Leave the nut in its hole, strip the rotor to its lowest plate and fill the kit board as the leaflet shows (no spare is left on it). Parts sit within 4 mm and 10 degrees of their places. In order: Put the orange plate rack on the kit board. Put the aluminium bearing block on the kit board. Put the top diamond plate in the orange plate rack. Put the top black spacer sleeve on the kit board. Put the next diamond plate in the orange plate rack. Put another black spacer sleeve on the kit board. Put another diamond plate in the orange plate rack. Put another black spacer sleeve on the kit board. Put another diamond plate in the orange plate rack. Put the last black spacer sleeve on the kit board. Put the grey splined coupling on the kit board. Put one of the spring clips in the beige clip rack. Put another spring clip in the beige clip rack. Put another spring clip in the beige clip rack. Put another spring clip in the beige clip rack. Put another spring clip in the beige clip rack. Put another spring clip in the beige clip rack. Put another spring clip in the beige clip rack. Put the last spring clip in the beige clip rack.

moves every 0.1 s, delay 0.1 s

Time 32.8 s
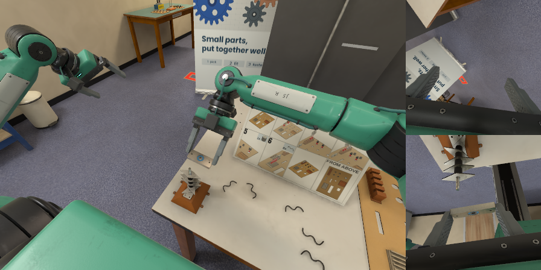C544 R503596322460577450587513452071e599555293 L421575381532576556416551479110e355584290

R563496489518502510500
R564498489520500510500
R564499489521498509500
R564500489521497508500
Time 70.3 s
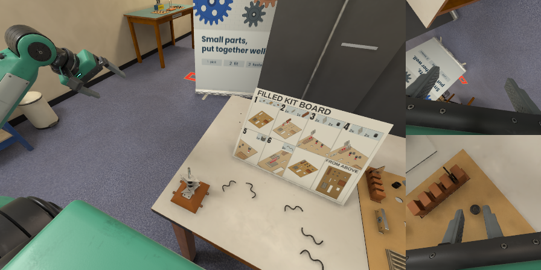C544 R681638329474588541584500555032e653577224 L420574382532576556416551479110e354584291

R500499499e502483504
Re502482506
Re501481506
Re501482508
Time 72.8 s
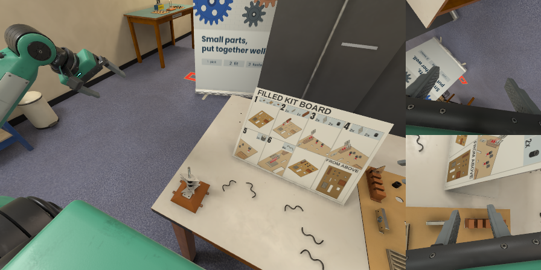C544 R635607315464585539514463592046e657551201 L420574382532576556416551479110e355584291

R432499486514466490500
R432499488515466491500e500502505
R433499490515466491500e500498511
R433499492516467491500
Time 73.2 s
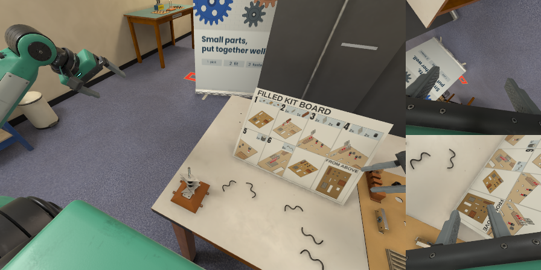C544 R607607311457582537464447577046e657552202 L420574382532576556416551479110e355584291

R432499493517467491500
R432499495517467491500
R433498497518468491500e496499537
R433499498518468491500e496498540
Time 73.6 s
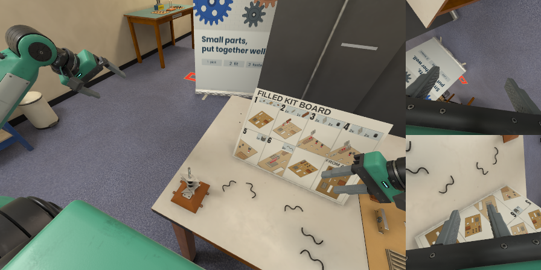C544 R579607309451580536428440536046e657553213 L420575382532576556416551479110e355584291

R433498499519468491500e491498548
R433498502519469492500e488499553
R433498504520469492500e483500557
R433499504520470492500e480501558
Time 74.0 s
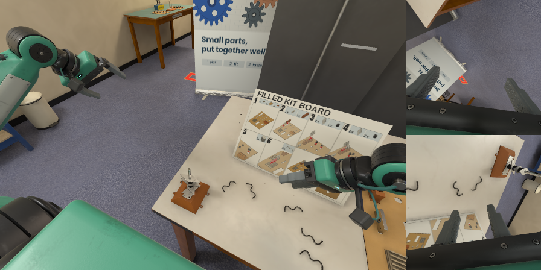C544 R550607310446577534416449482046e652552235 L421575382532576556416551479110e355584291

R433499506521470492500e473501561
R433497508522470493500e469498560
R433499509522470493500e462498560
R436498511522472493500
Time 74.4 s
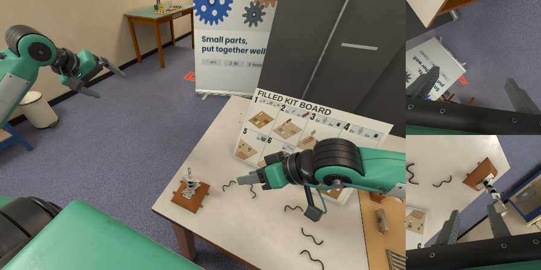C544 R522606314440574532430471435046e639551260 L421575382532576556416551479110e355584291

R439498512521474493500
R451501511517479495500
R463506509514484497500
R479516506509490498500
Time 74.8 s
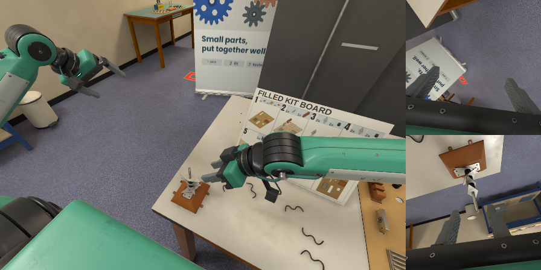C544 R500607319436571530454496411046e623551277 L421574382532576556416551479110e355584290

R490524502504495499500
R497523500
R500516499
R501508499
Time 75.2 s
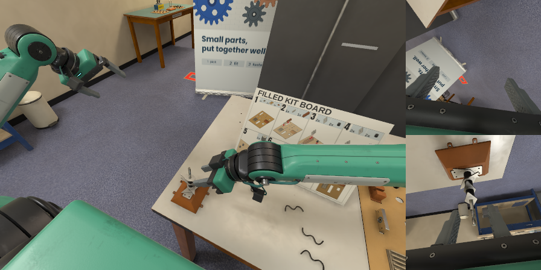C544 R497616319435571529458500409046e620558280 L421574382532576556416551479110e355584290

hold
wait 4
R502499499
hold
hold
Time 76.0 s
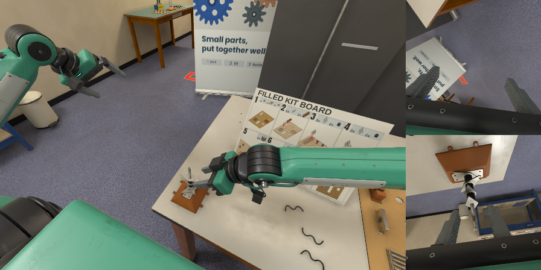C544 R497617320436571529458500409046e620558280 L421574382532576556416551479110e355584290

hold
R498501500
R496504501501500500500
R493507503
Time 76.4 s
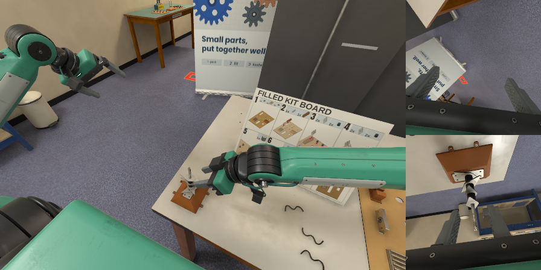C544 R496617320436571530458500409046e620559281 L421574382532576556416551479110e355584291

R490510505
R488511506500499500500
R489511505
R490510504
